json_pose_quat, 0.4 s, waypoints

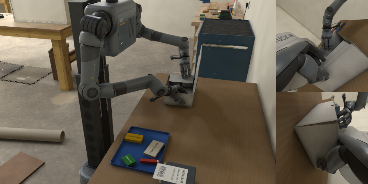R 433 67 34, 69 20 -70, -11 98 17, 9, tips 16 33 123, 24 58 123, 6 59 123, -14 60 121. L 390 297 83, 29 -42 -86, -13 87 -47, 31, tips 16 -22 124, 26 -70 125, 6 -68 125, -15 -69 121. Base. Camera 659 -1161 741, -34 82 -47, 93 37 -2
{"right": {"position": [0.433, 0.067, 0.034], "rotation": [0.374, -0.016, 0.922, 0.101], "gripper": 0.009, "thumb": [0.016, 0.033, 0.123], "index": [0.024, 0.058, 0.123], "middle": [0.006, 0.059, 0.123], "ring": [-0.014, 0.060, 0.121]}, "left": {"position": [0.390, 0.297, 0.083], "rotation": [0.130, -0.097, 0.959, -0.233], "gripper": 0.031, "thumb": [0.016, -0.022, 0.124], "index": [0.026, -0.070, 0.125], "middle": [0.006, -0.068, 0.125], "ring": [-0.015, -0.069, 0.121]}, "base": [0.000, 0.000, 0.000]}

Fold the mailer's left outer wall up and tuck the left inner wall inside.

{"right": {"position": [0.433, 0.067, 0.027], "rotation": [0.379, -0.018, 0.919, 0.102], "gripper": 0.000, "thumb": [0.017, 0.040, 0.122], "ring": [-0.014, 0.058, 0.120]}, "left": {"position": [0.395, 0.292, 0.057], "rotation": [0.263, -0.096, 0.956, -0.084], "gripper": 0.018, "thumb": [0.018, -0.026, 0.123], "index": [0.025, -0.069, 0.125], "ring": [-0.015, -0.068, 0.121]}, "base": [0.000, 0.000, -0.001]}
